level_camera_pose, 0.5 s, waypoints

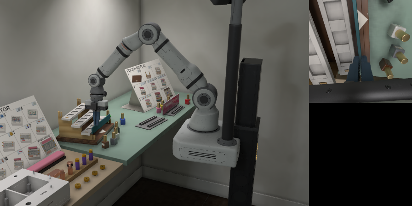R -297 711 1828, -3 99 -15, 97 -1 -23, 4. Camera 807, 0 31 95, 100 -1 0
R426678707497599485597499477004

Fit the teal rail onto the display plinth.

R425680707497599485597499477000
